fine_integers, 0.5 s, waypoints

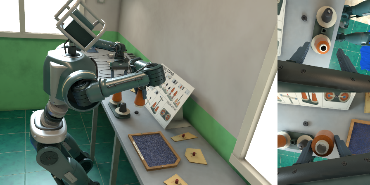R 425 1 196, 30 12 -95, 36 -93 0, 54. L 367 232 182, -2 -34 -94, -100 0 2, 72. Base. Camera -178 -1286 861, 38 83 -42, 93 -36 13
42488,139,19594,-29889,-5563,-4890,5414,36678,23223,18214,20233,-20259,3368,7222,0,0,0

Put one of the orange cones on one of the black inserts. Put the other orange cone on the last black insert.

39115,9751,18311,-28998,-7996,-5138,4628,36688,23256,18254,20231,-20250,3386,7222,-2,4,0
